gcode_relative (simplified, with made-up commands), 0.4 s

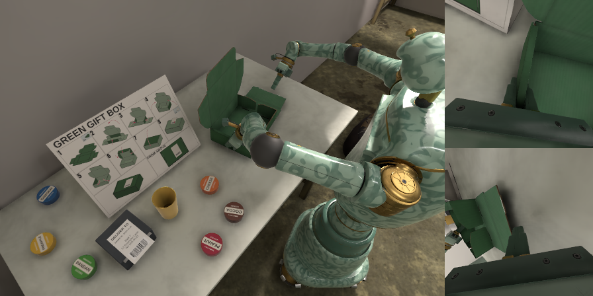R 578 -361 935, 15 66 -73, -1 -74 -67, 0. L 595 84 938, 51 -4 -86, -1 -100 4, 10. Base. Camera 244 724 1835, 32 -53 -79, -86 -50 -1

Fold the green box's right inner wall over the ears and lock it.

T1 G91 G1 X0.1 Y2.0 Z-0.2
T2 G91 G1 X0.1 Y5.7 Z4.7 A-7.1 B0.0 C0.2 S0.0
